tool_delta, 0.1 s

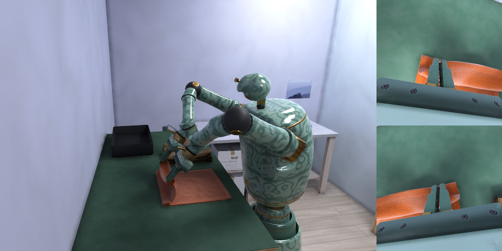R -120 568 1227, -61 79 -12, -21 -2 98, 4. L -74 568 1033, -61 79 -11, -20 -2 98, 4. Base. Camera 677, 0 30 95, 100 -1 0

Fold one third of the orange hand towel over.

R478500504499502500499 L477500505500503500499 B500500500
